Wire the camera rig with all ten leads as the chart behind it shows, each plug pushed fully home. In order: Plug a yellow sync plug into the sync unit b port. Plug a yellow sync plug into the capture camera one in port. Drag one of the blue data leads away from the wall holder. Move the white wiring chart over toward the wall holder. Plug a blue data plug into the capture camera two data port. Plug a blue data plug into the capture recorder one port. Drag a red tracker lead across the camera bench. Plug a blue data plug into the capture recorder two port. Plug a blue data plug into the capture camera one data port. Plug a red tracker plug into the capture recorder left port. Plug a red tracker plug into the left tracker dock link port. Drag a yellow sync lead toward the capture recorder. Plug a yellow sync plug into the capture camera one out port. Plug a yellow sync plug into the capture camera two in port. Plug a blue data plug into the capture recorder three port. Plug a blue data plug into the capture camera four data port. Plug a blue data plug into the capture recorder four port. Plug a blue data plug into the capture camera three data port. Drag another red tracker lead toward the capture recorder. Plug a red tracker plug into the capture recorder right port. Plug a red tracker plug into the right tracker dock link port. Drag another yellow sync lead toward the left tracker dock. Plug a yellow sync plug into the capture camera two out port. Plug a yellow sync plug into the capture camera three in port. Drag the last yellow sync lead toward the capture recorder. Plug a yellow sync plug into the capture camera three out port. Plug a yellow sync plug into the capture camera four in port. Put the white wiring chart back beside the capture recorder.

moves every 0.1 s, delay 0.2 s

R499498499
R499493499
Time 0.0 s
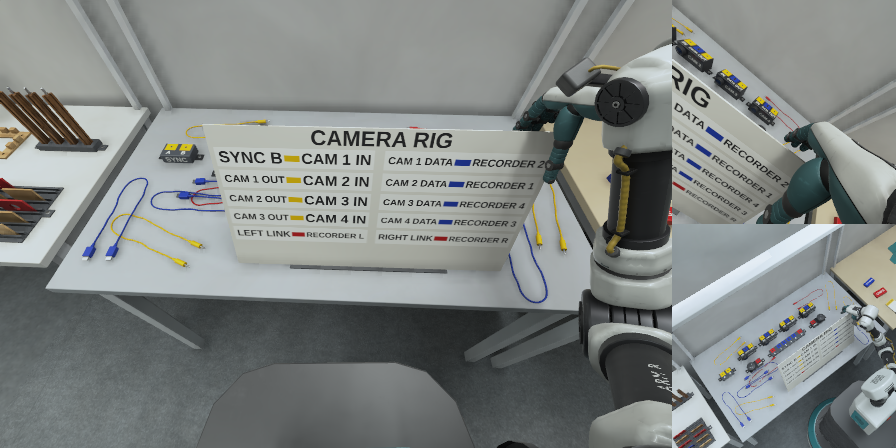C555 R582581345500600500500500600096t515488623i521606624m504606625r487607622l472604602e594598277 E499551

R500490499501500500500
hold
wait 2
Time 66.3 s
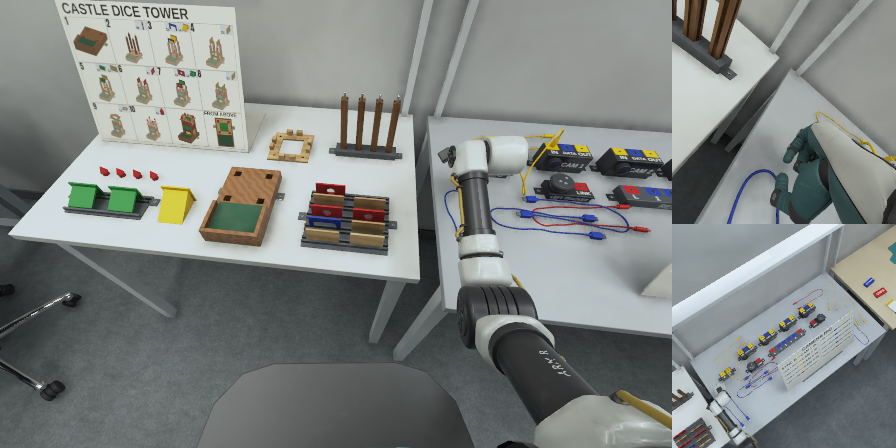C555 R584649385503600499518500598006t518532606i518562608m506543574r490540566l479539559e559612285 E499551

R499510499
R499504499
hold
hold
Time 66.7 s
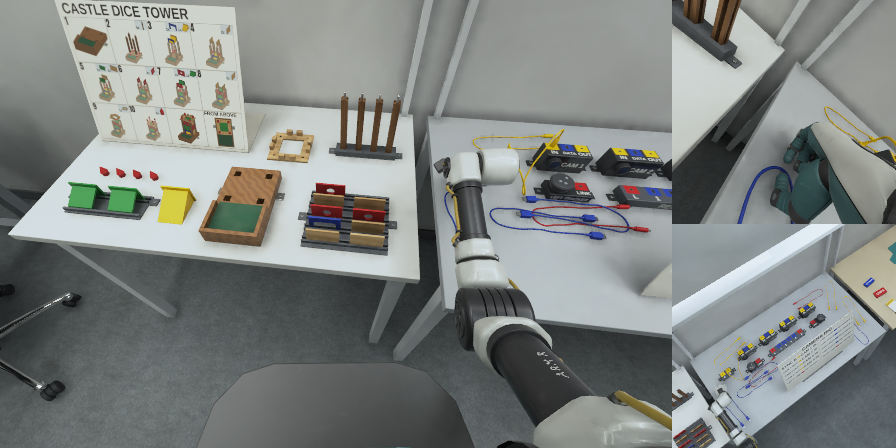C555 R584654386503600500518500598006t518532606i518562608m506543574r490540566l479539559e558613285 E499551

hold
Rt500505500i501495500
hold
R499500498
Ri500496501
Ri500496501
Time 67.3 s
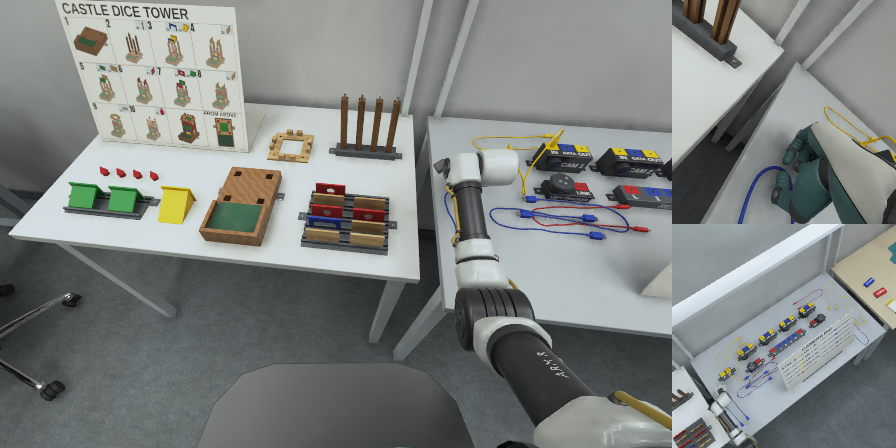C555 R584654386503600500518499598000t518536606i519558607m506543574r490540566l479539559e558613285 E499551

Rt500496500i500496501
Ri500496500
Rt500502499i500498499m500500499r500500499
Rt501508497i501496497m500500497r500500497l500500498
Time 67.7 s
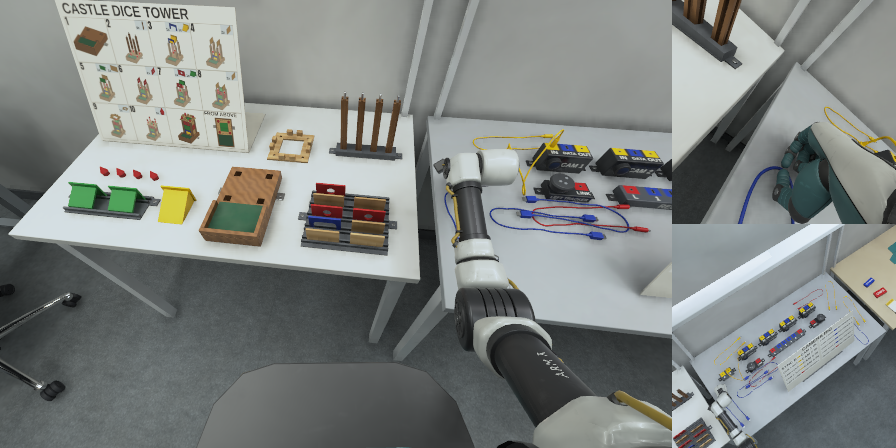C555 R584654386503600500518499598000t518535606i519554608m506543574r490540566l479539559e558613285 E499551

Rt501511496i501494496m500500497l500500497
Rt501508496i501494497m500500497r500500497
Rt501508496m500500497r500500497l501501498
Rt501508496i502493497m500500497r500500497l501501498
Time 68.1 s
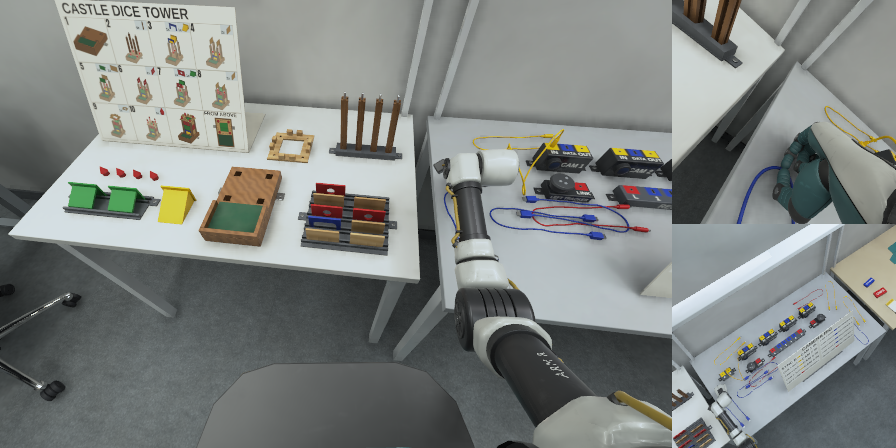C555 R584654386503600500518500598000t518538605i519552606m507544571r490540563l479539557e558613285 E499551

Rm500500497r500500497l501501498
Rt500509496m500500497r500500497l500500498
Rm500500497l500500498
Rm500500497r500501497l500500498
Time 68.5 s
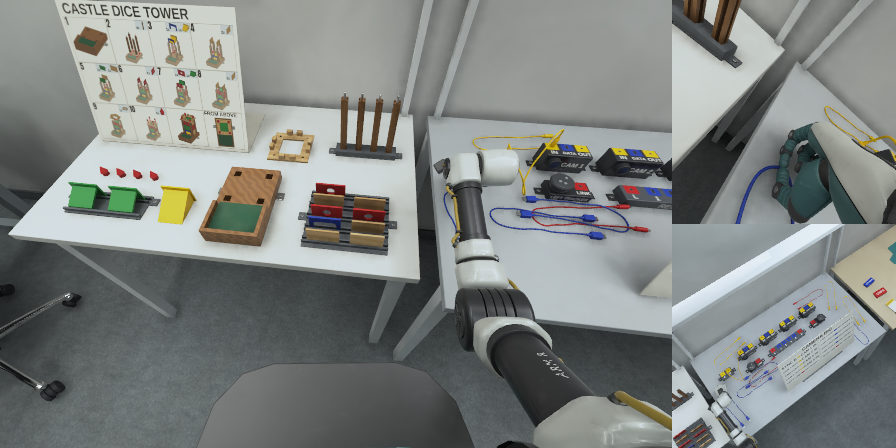C555 R584654386503600500518500598000t520538606i524551607m507544567r490540560l479540554e558613285 E499551

Rl500501498
R499498499m500501498
R499496499r499501499l500501499
R499493499i496494496m500501499
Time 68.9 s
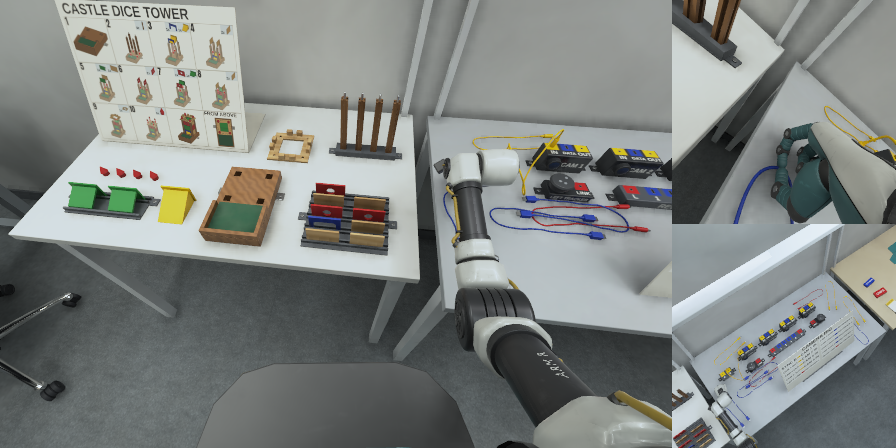C555 R584654386503600500518500598000t520538606i524551607m507544564r490541557l479541552e558613285 E499551

R499490499r499502499
R499487499i498492495
R499486499t501510495
R499487499
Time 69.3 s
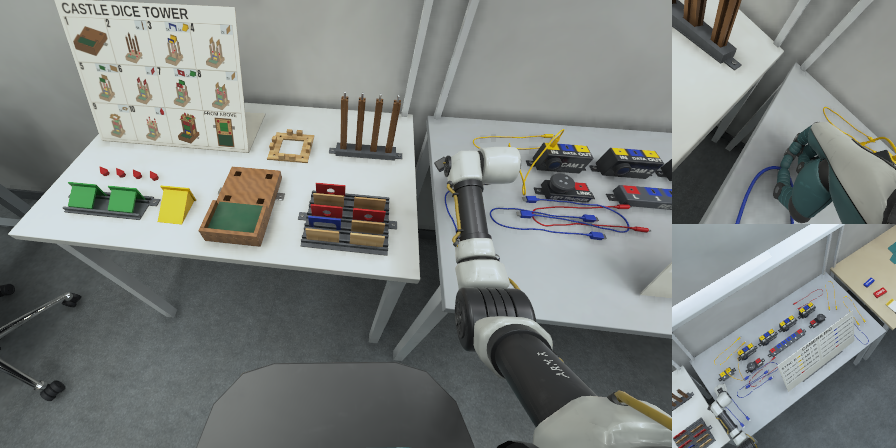C555 R584652385503600499518500598000t518539606i520552608m507545563r490543556l478542551e559613285 E499551

Ri500491495
hold
hold
Ri502490494
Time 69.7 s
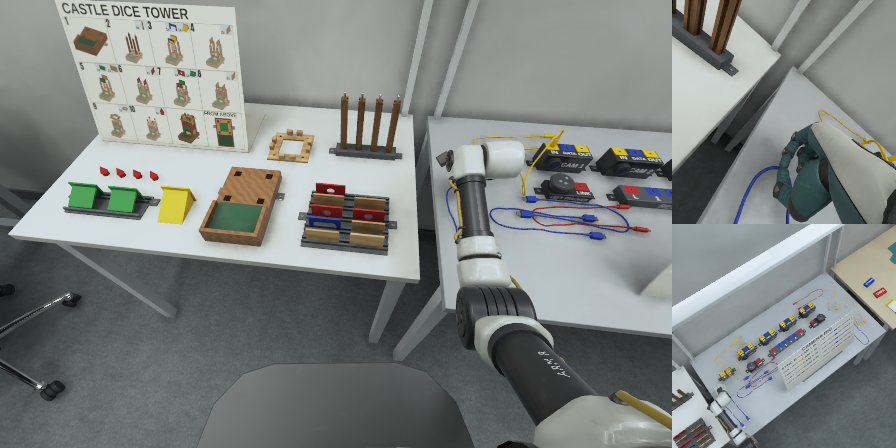C555 R584649385503600499518500598000t517539607i519552608m507545563r490543556l478542551e559612285 E499551

R499496499t502512493i503489493
R499486499502498503500t503517489i504485489
R500473498503495506500t503518488i504484488
R501463491503491509500
R501458483502487509500
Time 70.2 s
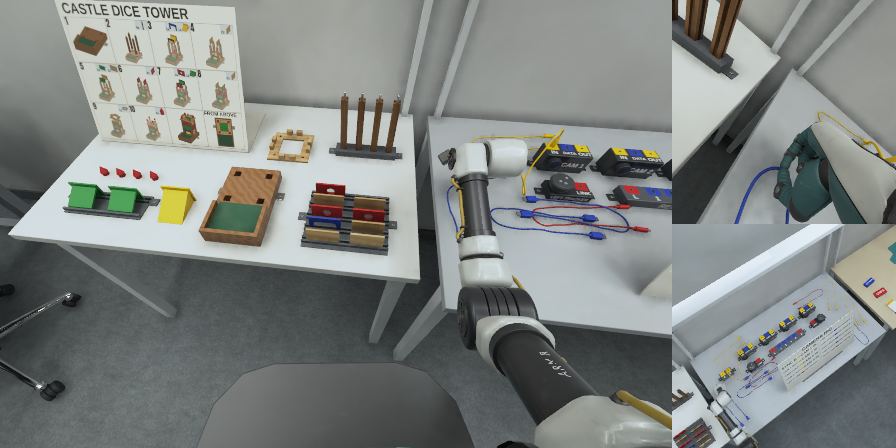C555 R584645385500600501515499599000t517539607i519552608m507545563r490543556l478542551e561612285 E499551

R500453475501483507500
R499449471501481504500
R498449469500480501500
R498452469500480499500
